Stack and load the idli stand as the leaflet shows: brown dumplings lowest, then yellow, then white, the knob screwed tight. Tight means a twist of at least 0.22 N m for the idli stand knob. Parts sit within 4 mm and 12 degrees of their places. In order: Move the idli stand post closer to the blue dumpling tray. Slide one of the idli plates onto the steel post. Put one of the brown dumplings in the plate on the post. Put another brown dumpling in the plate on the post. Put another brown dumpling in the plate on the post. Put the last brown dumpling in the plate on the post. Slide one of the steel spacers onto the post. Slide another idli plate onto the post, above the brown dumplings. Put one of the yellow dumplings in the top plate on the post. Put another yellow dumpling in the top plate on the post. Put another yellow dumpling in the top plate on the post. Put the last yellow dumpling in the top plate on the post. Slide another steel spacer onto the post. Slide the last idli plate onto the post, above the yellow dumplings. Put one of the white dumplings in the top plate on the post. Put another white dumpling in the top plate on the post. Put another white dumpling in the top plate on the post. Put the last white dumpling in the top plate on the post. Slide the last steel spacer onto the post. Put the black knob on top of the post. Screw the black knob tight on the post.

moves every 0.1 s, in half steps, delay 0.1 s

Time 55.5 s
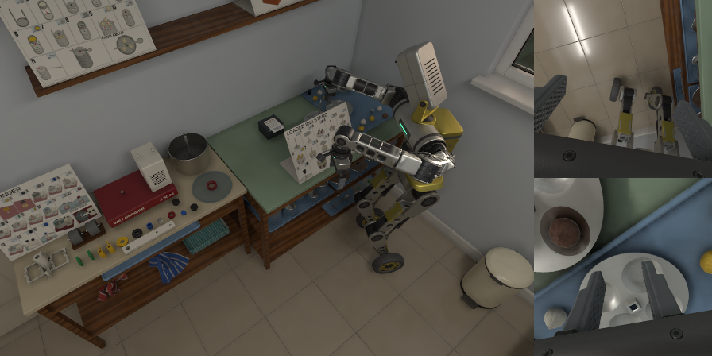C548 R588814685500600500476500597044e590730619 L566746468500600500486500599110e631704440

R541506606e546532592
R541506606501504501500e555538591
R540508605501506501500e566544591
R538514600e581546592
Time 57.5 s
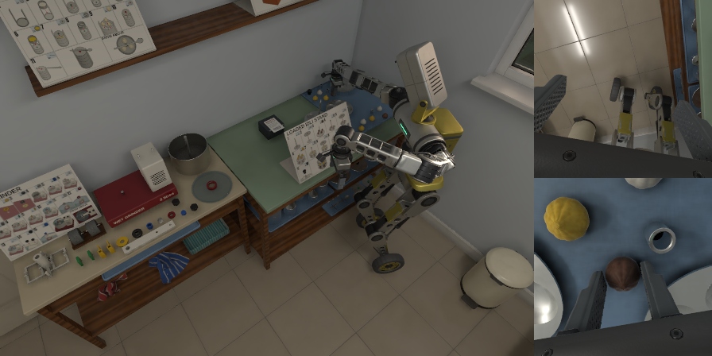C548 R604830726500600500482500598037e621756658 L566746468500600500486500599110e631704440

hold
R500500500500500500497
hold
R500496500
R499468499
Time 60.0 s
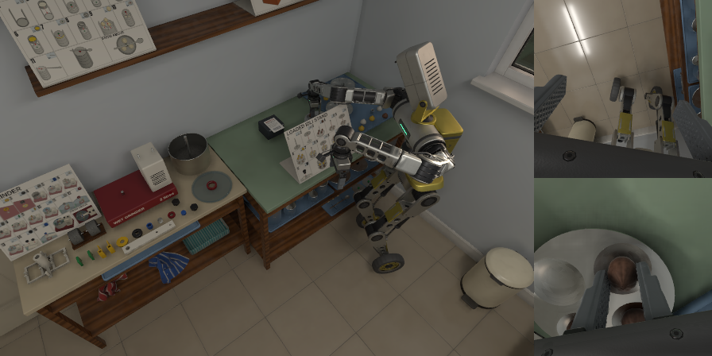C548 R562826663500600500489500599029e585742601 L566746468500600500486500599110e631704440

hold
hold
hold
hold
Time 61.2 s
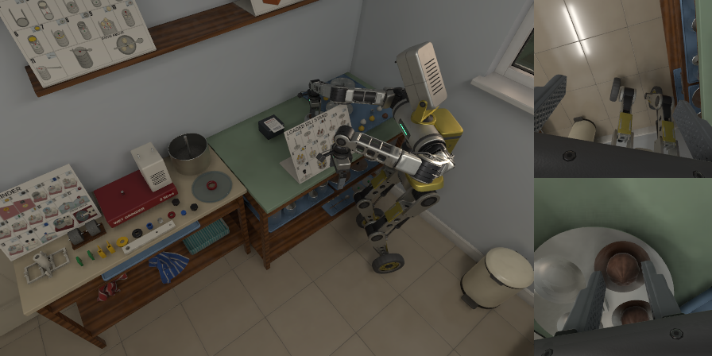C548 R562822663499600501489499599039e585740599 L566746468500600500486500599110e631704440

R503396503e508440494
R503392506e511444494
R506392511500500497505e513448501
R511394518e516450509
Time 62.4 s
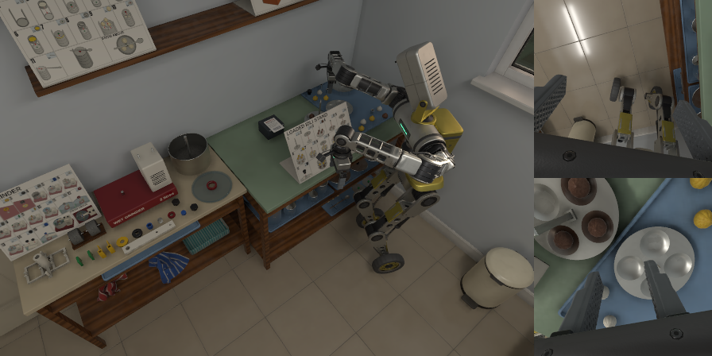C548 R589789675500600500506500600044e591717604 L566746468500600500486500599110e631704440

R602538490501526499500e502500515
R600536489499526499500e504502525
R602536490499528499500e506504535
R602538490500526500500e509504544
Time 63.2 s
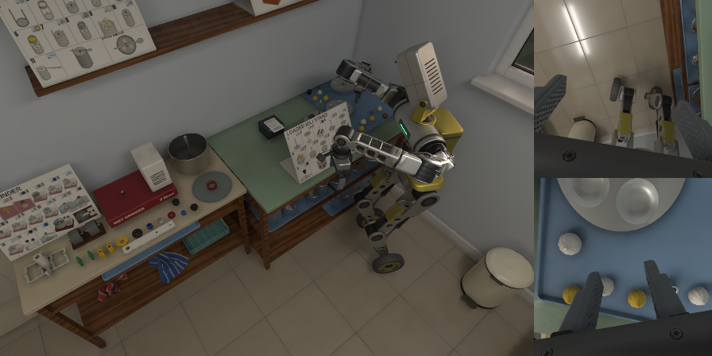C548 R633805671499600500544500590044e594718619 L566746468500600500486500599110e631704440

R601538487499526499500
R602538490500526500500
R602536490500526500500
R600536489501528499500
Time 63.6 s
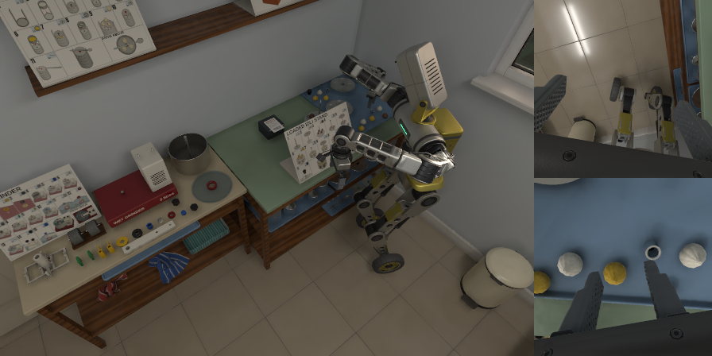C548 R653812669500600500559500581044e602722636 L566746468500600500486500599110e631704440

R593534491501526499500
R583530492500522500500
R558520493500514500500
R525510496
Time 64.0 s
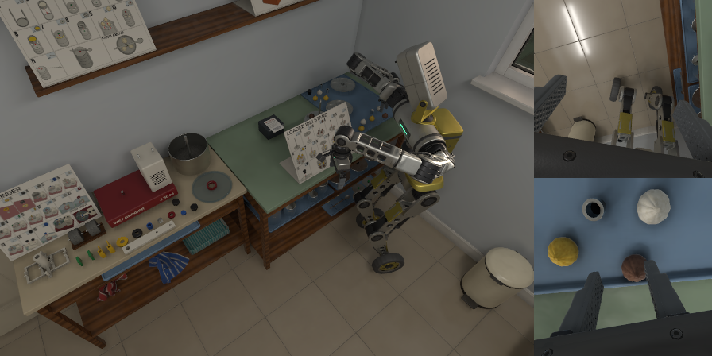C548 R676820666500600500575500567044e615729653 L566746468500600500486500599110e631704440

hold
hold
hold
R500516500
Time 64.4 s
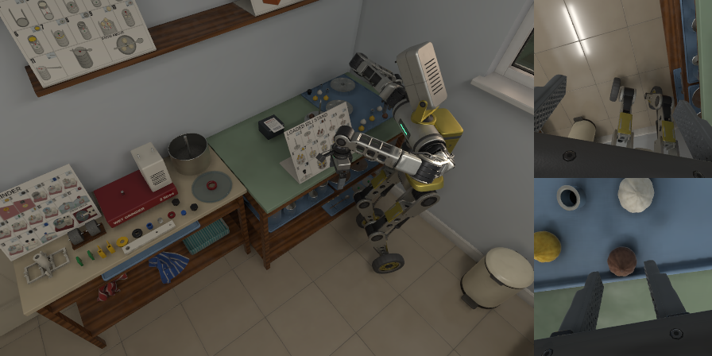C548 R679822666500600501576500565044e617730655 L566746468500600500486500599110e631704440

R500532497
R500538497
R499532499500500500497
R499520501
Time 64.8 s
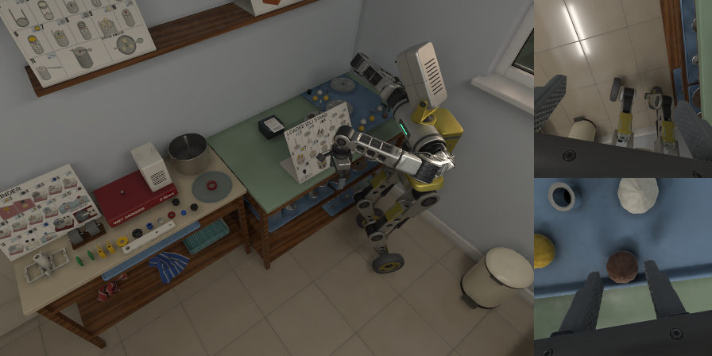C548 R679827666500600500576500565044e620732657 L566746468500600500486500599110e631704440

R500510500500500500497
hold
R500502500500500500497
hold
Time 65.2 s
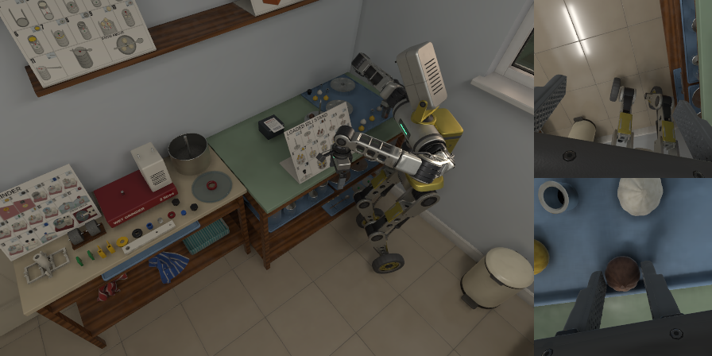C548 R679830666500600500576500565038e621732658 L566746468500600500486500599110e631704440

R500500500500500500497
hold
hold
R493470499500498500497
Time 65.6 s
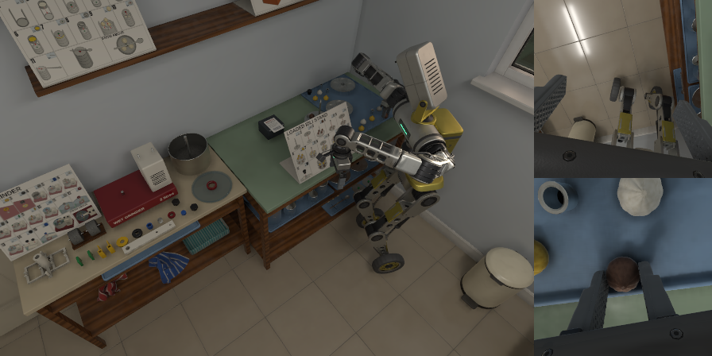C548 R679830666500600500576500565032e621732658 L566746468500600500486500599110e631704440

R480442495500496500500
R450434489500488500500
R421440482500482500500
R407446480497478500497
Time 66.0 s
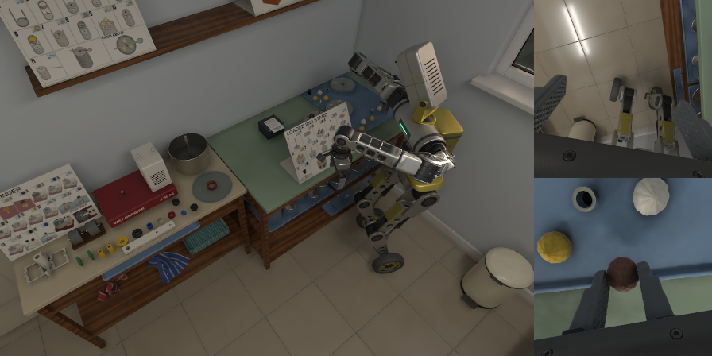C548 R674820664500600501573499568030e613728651 L566746468500600500486500599110e631704440

R403450478497476500496
R402454480500474500508
R402454480500474500500
R403454478499476501508
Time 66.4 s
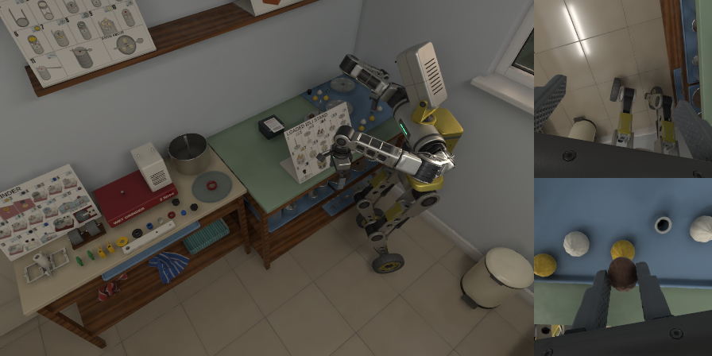C548 R653809660501600500560499580028e598719629 L566746468500600500486500599110e631704440

R403454478499476501500
R402454480499476501500
R400454478499476501500
R400454478500476500500e505484404
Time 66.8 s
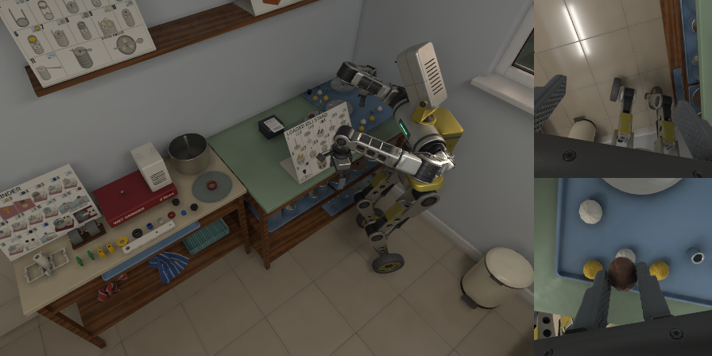C548 R632799655501600500544500590028e592714603 L566746468500600500486500599110e631704440

R402456480500476500500
R402456480499476501500
R400458481499474501500
R397460481499474501500
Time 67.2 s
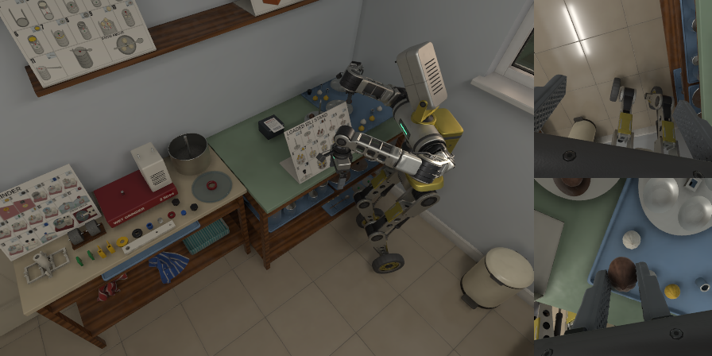C548 R610789651501600500527500596027e593712584 L566746468500600500486500599110e631704440

R397464481500476500500e510498466
R396468483500476500500
R395476484500476503500
R398500487499476501500
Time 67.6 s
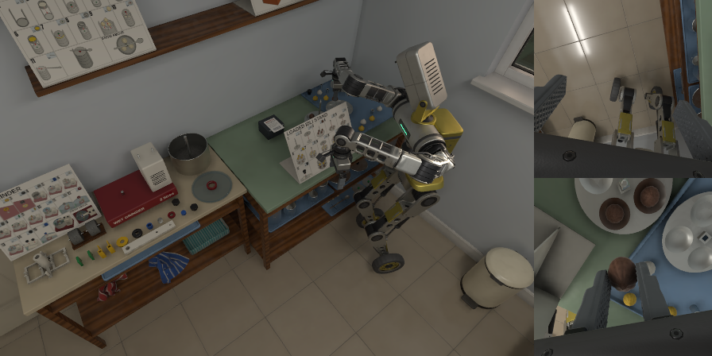C548 R588781647501600500509500600027e595713576 L566746468500600500486500599110e631704440

R405528491499478501500e485524513
R429564494499484501500e482532513
R453592498500490503500e479544514
R473606500501494501500e478554512
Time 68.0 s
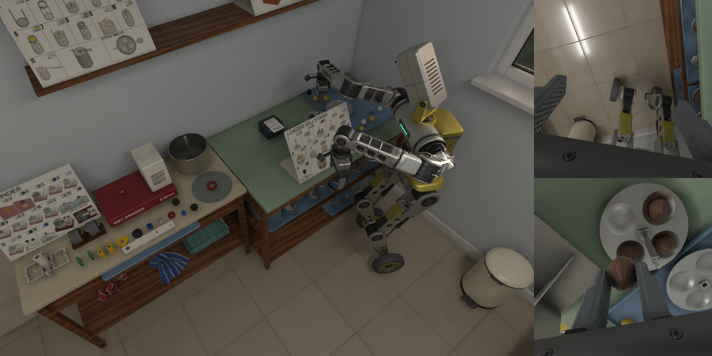C548 R570784645501600499494501600027e592718578 L566746468500600500486500599110e631704440

R483610501e481556512
R490610502501498501500
R496606502
R497588500
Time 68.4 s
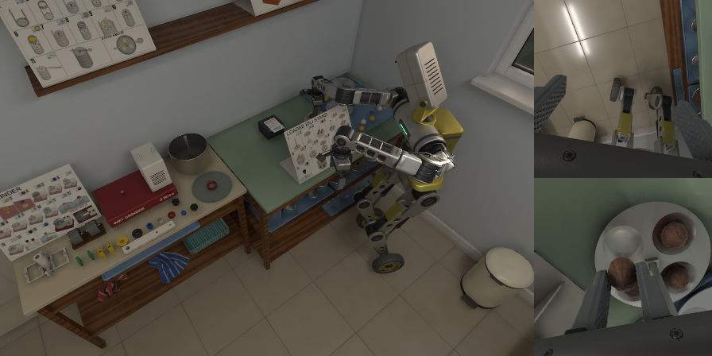C548 R564810644501600500490500599027e587731581 L566746468500600500486500599110e631704440

R500570500
R500546500e496520510
R500524500
R500508500
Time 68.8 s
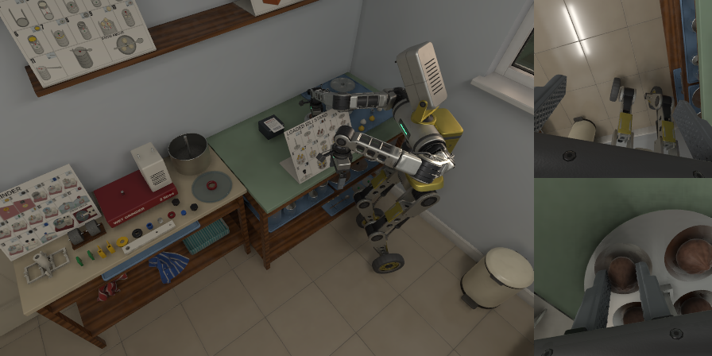C548 R564826644501600500490500599027e586740583 L566746468500600500486500599110e631704440

hold
hold
R500500500500500500511
hold
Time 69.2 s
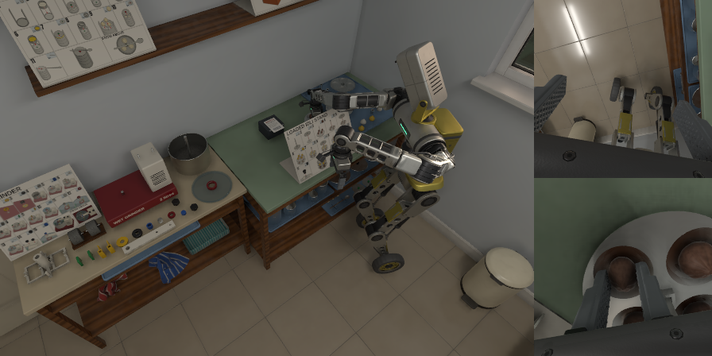C548 R564827644500600500490500599027e586740583 L566746468500600500486500599110e631704440

hold
hold
R500496500
R500468500
R500436500
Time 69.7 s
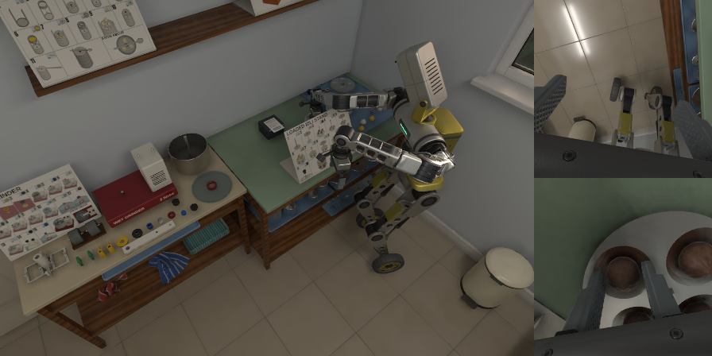C548 R564827644500600500490500599038e586740583 L566746468500600500486500599110e631704440

R497410503499500501500
R496398507e511442497
R491394516499504501500e512444505
R481400526499506504494e509452519
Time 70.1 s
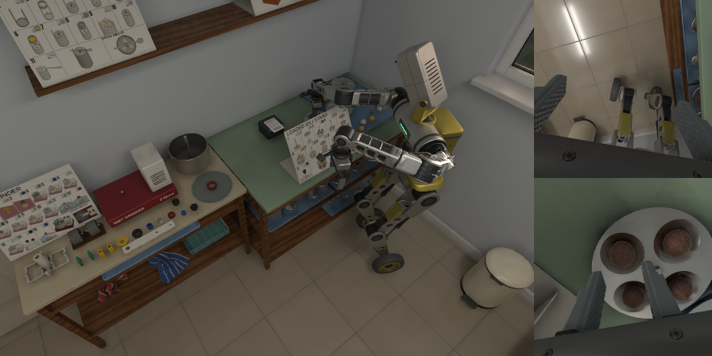C548 R563809645499600500490500599038e587730581 L566746468500600500486500599110e631704440

R467428551499510510500e502468548
R458460575499514516500
R474494593499518518500
R500516600501520523500
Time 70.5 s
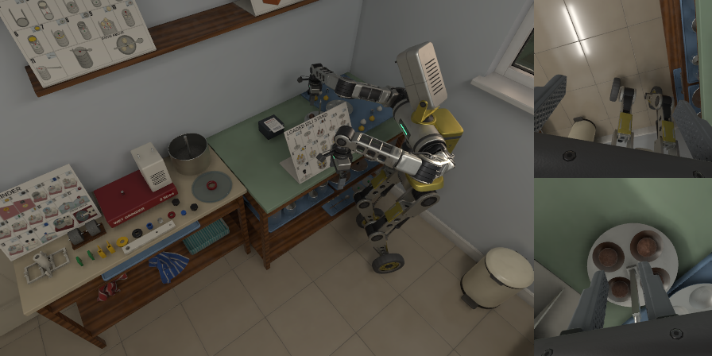C548 R558794653494600500496500600032e588723591 L566746467500600500486500599110e631704440

R522528602501520523500e505506580
R535534598502520521500e510502577
R542536593504520522500
R546534592505520521500
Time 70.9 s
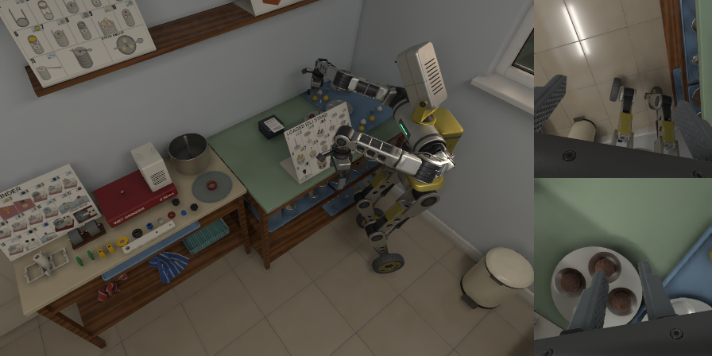C548 R560798677477597502512501599032e589725608 L566746468500600500486500599110e631704440

R552534591505518518500
R553536590505518518500
R554534588506518520500e533512579
R554532588506518520500
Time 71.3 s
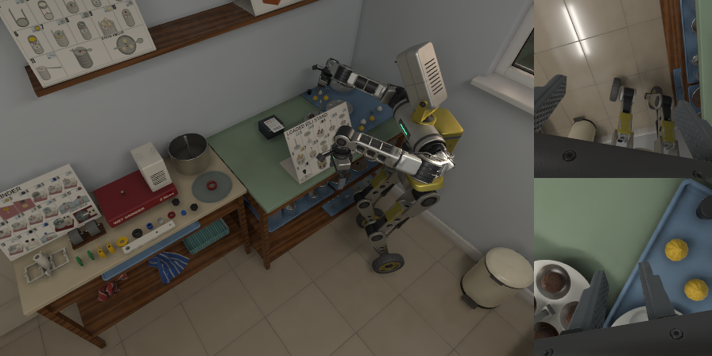C548 R571805696464593509525501597032e593728624 L566746468500600500486500599110e631704440

R554532588506518520500
R556534590506518517500
R554534588508518515500
R554532588509518517500
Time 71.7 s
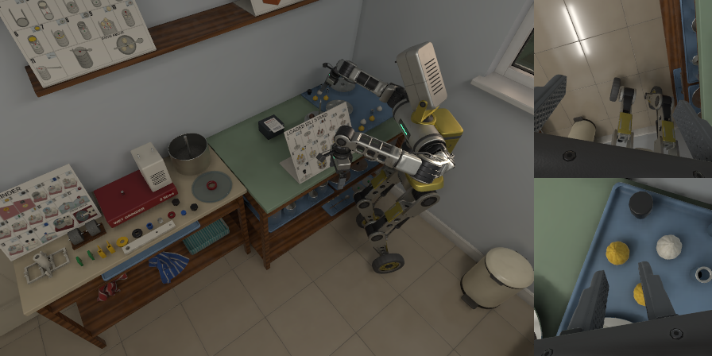C548 R581812713454587517537501593032e602733641 L566746468500600500486500599110e631704440

R548528580509516517500
R539524564508512512500
R521514536505508507500
R506504511
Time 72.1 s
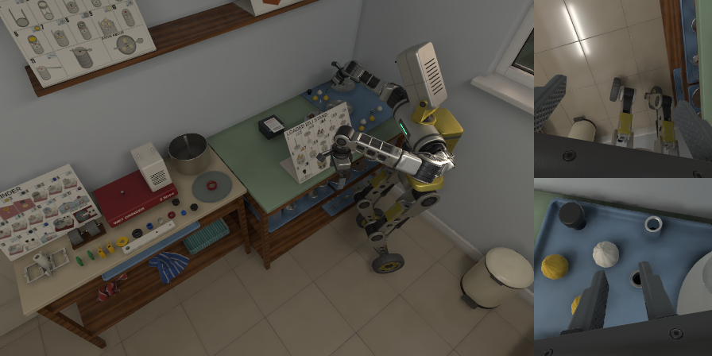C548 R592818731447580528547501588032e614741654 L566746468500600500486500599110e631704440

hold
hold
R499518501
R499534501e513514509
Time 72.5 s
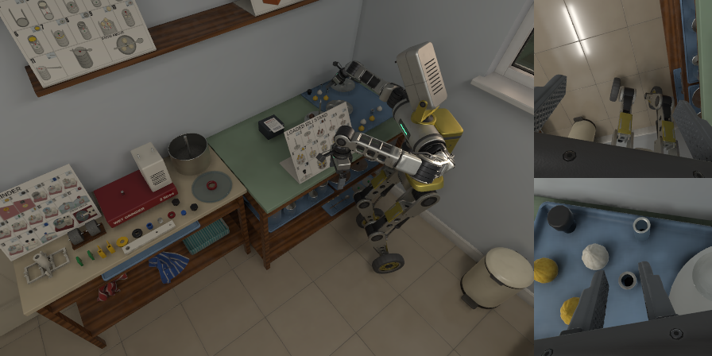C548 R594820734446579530550501587032e615742655 L566746468500600500486500599110e631704440

R501538501
R500532500
R501522499
R500512500
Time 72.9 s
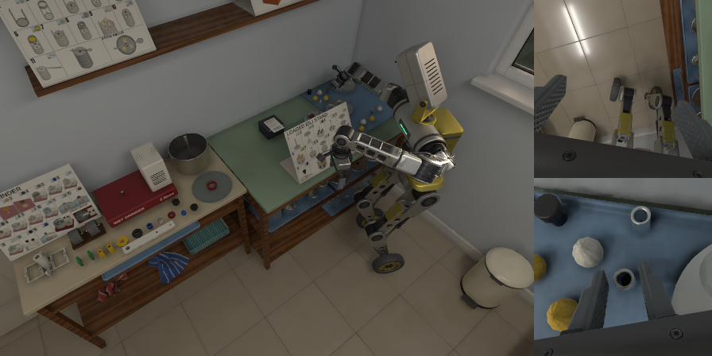C548 R594827734446579530550501587032e617745657 L566746468500600500486500599110e631704440

hold
hold
hold
R500500500500498500468
hold
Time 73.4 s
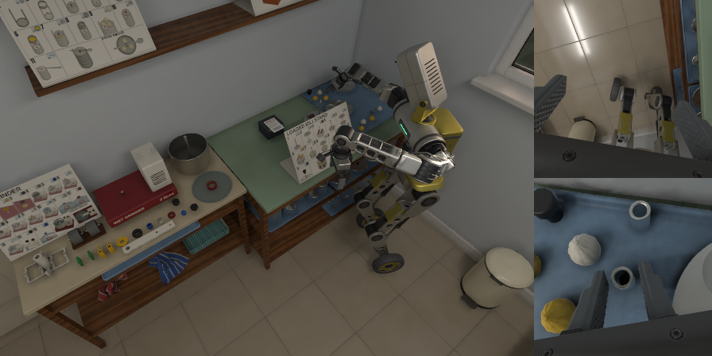C548 R594828734446579530549501587032e618746657 L566746468500600500486500599110e631704440

hold
hold
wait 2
R498472493
R495442482500496500500
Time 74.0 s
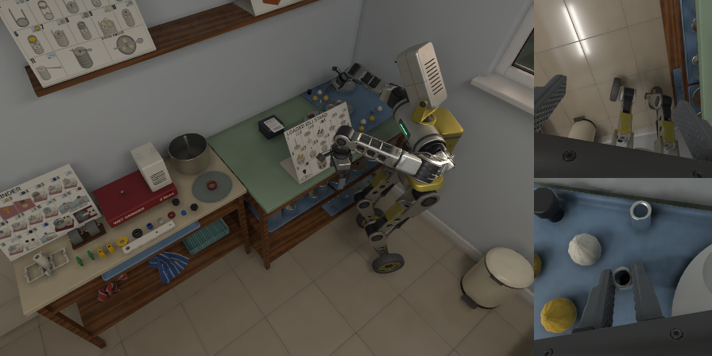C548 R594828734446579530549501587019e618747657 L566746468500600500486500599110e631704440

R482432451500486500500
R477440424500478500500
R472446409500474500500
R471450405500472500500e462440446
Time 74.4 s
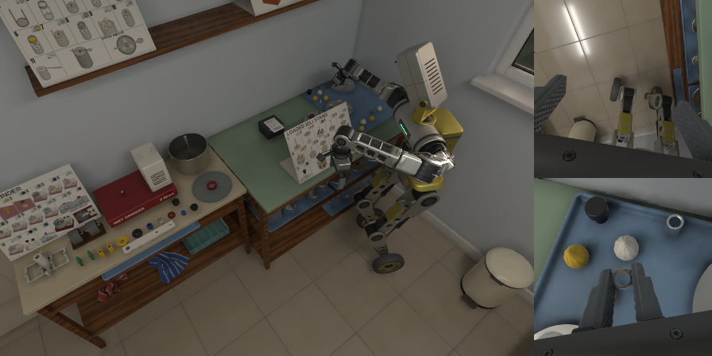C548 R590814722443579524539500592019e610736650 L566746468500600500486500599110e631704440

R471452402500470500500
R472454401499470499500
R469454401499470499500
R469454401497470500500
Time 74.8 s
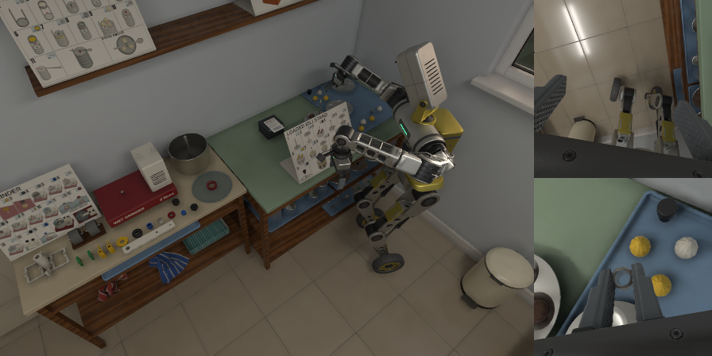C548 R584804702440579512519500598019e602724637 L566746468500600500486500599110e631704440

R471454399497470500500
R472454401500472500500
R472454401500472500500e492456430
R473456399499470499500
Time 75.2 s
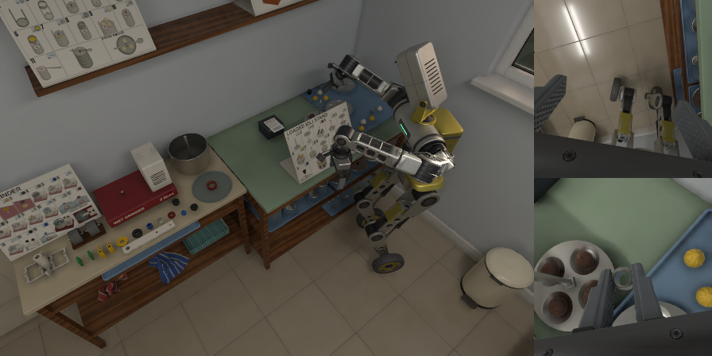C548 R579794683438579501501499600019e597715623 L566746468500600500486500599110e631704440

R473456399499470499500
R473460402497472500500
R477474419497476500500
R484492441499480499500
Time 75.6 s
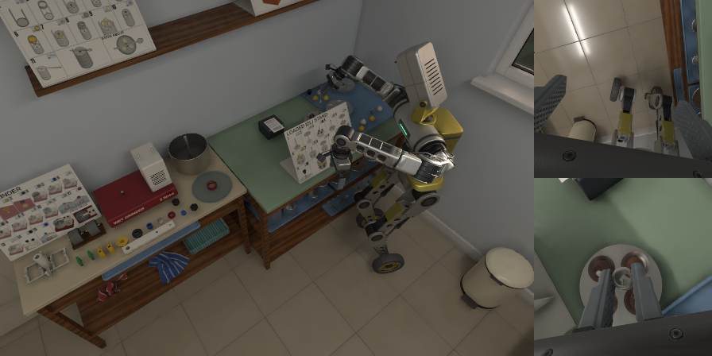C548 R573785662440579488481500598019e597707606 L566746468500600500486500599110e631704440

R492502468
hold
hold
R500500500
R500502500
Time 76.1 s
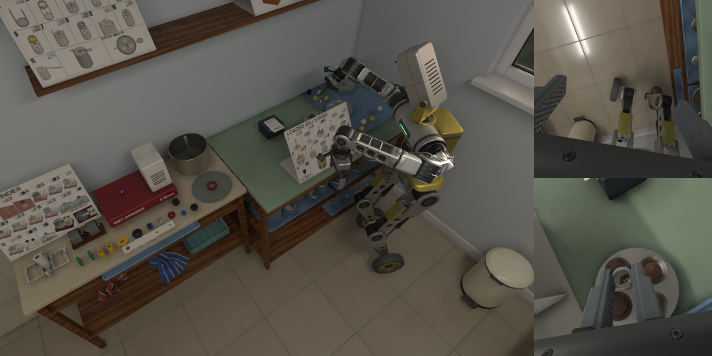C548 R571784654441579482472500596019e597706601 L566746468500600500486500599110e631704440

R499512499
R500526500
R500534500
R500540500500500503500
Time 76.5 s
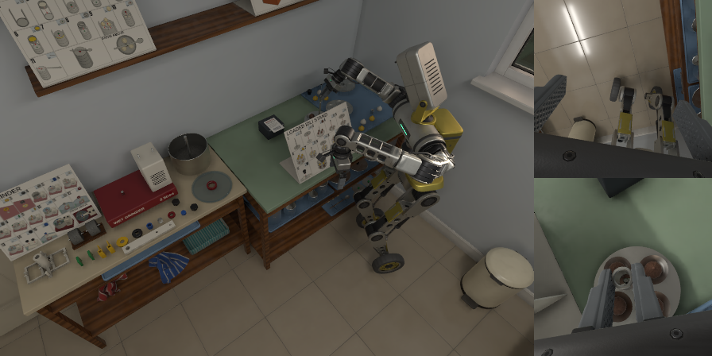C548 R571787654441579482472501596019e596707602 L566746468500600500486500599110e631704440

R500552500e490522523
R500568500500500500500e487530529
R500578500
R500584500
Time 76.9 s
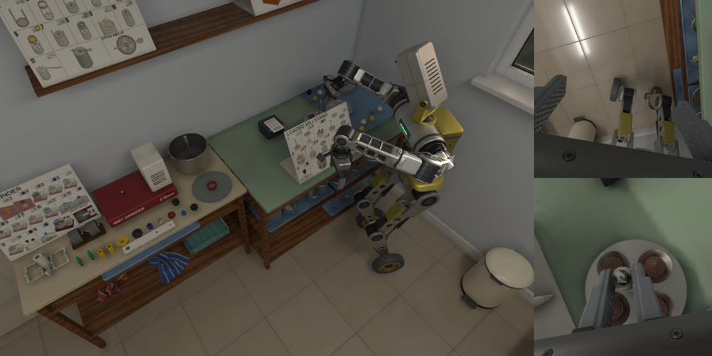C548 R571800654441579482472501596019e593712606 L566746468500600500486500599110e631704440

R500582500
R501574501
R500556500
R501538499
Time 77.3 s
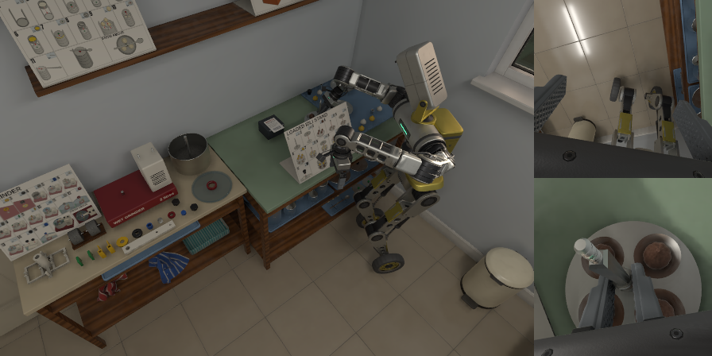C548 R571815654441578482472500596019e590723613 L566746468500600500486500599110e631704440

R501518499
hold
R500500500
hold
R500500500500500500512
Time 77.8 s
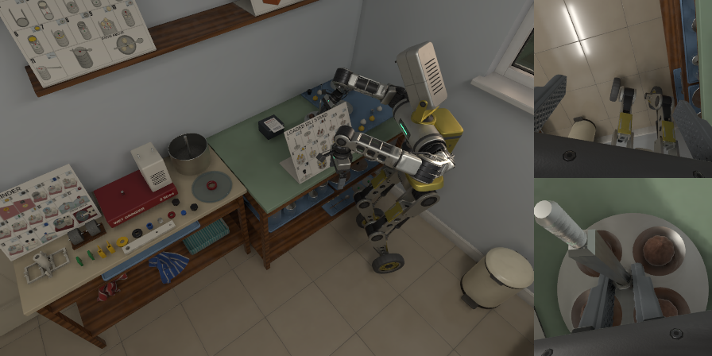C548 R571820654441579482472500596019e589727614 L566746468500600500486500599110e631704440

hold
R504496501
R524480509
R548466525500504500500
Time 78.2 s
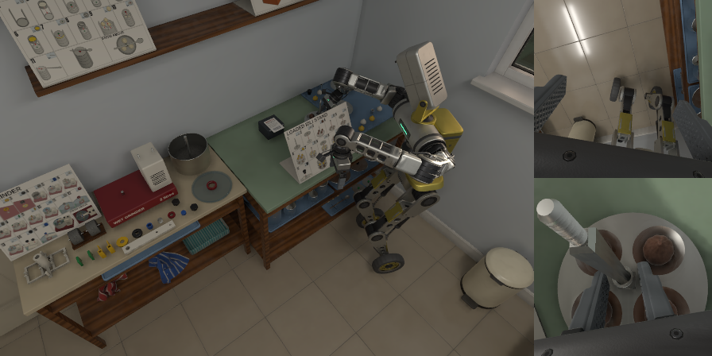C548 R572820654441578482472500596031e590727614 L566746468500600500486500599110e631704440

R559468554500516500500
R558480581500526497500
R555492597500532497500
R551500604501536499500
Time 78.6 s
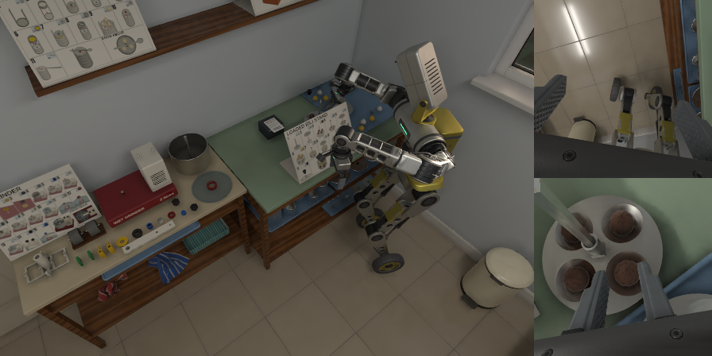C548 R584814668440579491485501599031e592724621 L566746468500600500486500599110e631704440

R549504606501538499500
R547506606500538500500
R545508604501538499500
R545508604500538497500
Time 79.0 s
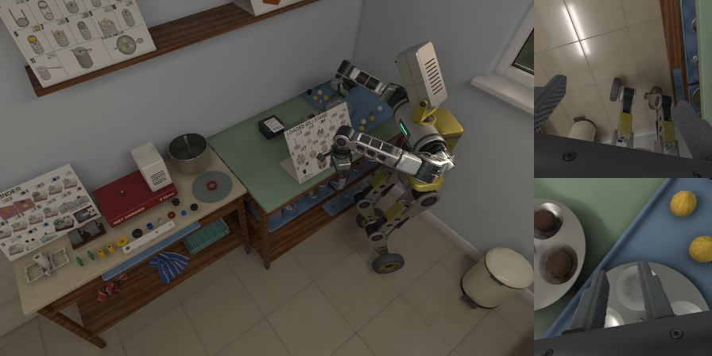C548 R595815690440580507513501599031e598728634 L566746468500600500486500599110e631704440

R545506604500540497500
R547506606501540499500e537516548
R545508604501538499500
R545508604501538499500
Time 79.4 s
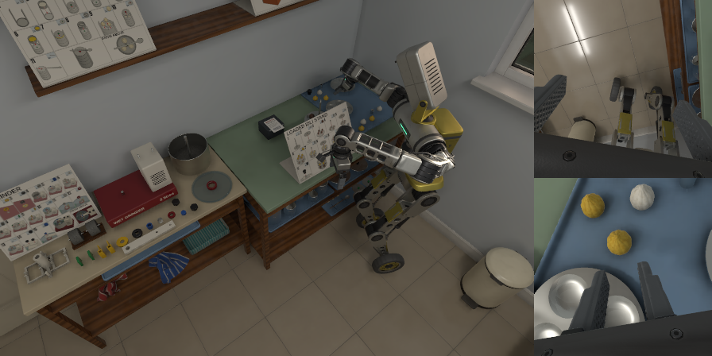C548 R603816710445581522538500593031e605732645 L566746468500600500486500599110e631704440

R547506603500538497500
R547506603499538499500
R547508603500540500500
R546508600501538499500
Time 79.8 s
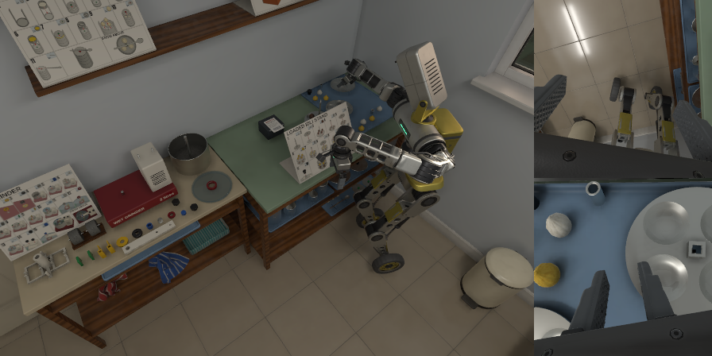C548 R615818735455582537565501576031e615738654 L566746468500600500486500599110e631704440

R540506589501534499500
R533506574501528499500
R519502542500516500500
R506500514500506500500
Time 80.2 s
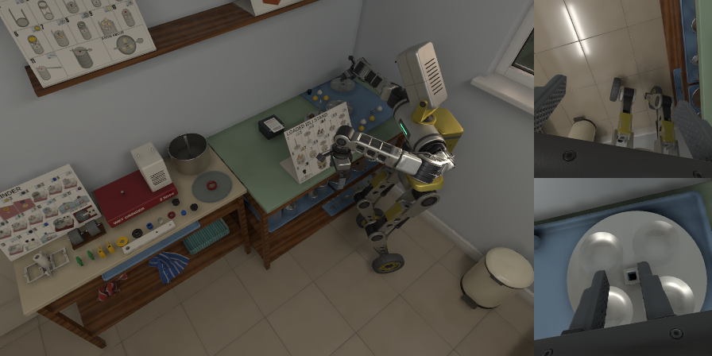C548 R622819752465582546579500561031e627746662 L566746468500600500486500599110e631704440

hold
R497500500
hold
R500504500
R499518499
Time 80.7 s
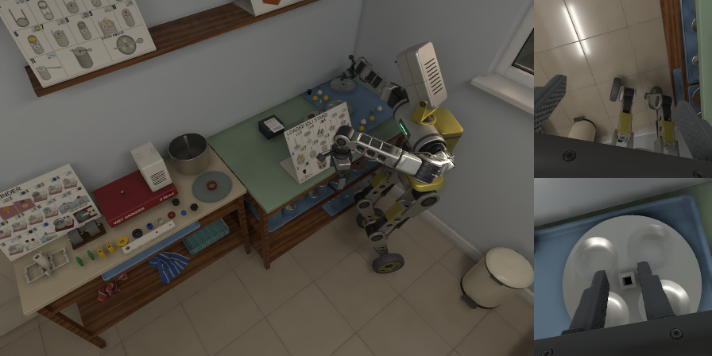C548 R623819754466582546581500559031e628747663 L566746468500600500486500599110e631704440

R497534500
R499538501
R501532501
R500520500
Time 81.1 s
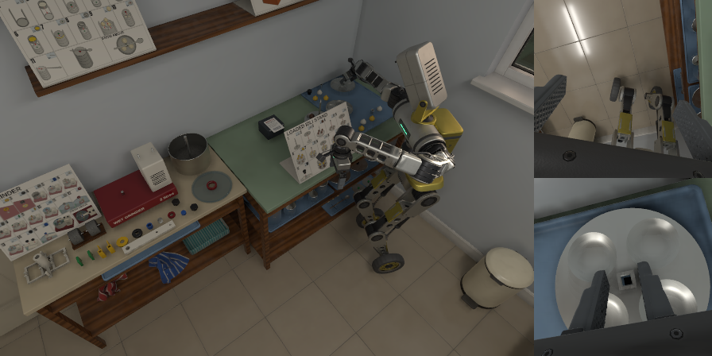C548 R623825754466582546581500559031e631749664 L566746468500600500486500599110e631704440

R500510500
R500504500
hold
hold
